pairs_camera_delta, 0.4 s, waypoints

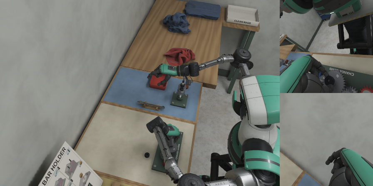R 80 -70 1388, -64 50 58, -76 -52 -39, 39, tips 15 9 124, 16 84 126, 6 43 74, -10 40 66, -22 40 60. L 158 256 1281, -4 71 70, -87 32 -38, 10, tips 15 -30 124, 15 -65 125, 6 -45 63, -10 -43 56, -22 -42 51. Base. Camera 1142, 4 -72 -70

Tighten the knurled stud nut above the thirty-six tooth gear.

R: position x=+1 y=+0 z=+0 rotation rx=+0.0 ry=-0.1 rz=+0.0 grip=+1 thumb thumb_x=+0 thumb_y=+0 thumb_z=+0 middle middle_x=+0 middle_y=+1 middle_z=-1 ring ring_x=+0 ring_y=+0 ring_z=+0 little little_x=+0 little_y=+0 little_z=+0 | L: position x=+0 y=-1 z=+0 rotation rx=-1.9 ry=+32.7 rz=+32.2 grip=-10 thumb thumb_x=+2 thumb_y=-17 thumb_z=-5 index index_x=+3 index_y=+16 index_z=-5 middle middle_x=+0 middle_y=+1 middle_z=+0 ring ring_x=+0 ring_y=+0 ring_z=+0 little little_x=+0 little_y=+0 little_z=+0 | base forward=+0 left=+0 turn_left=+0.0
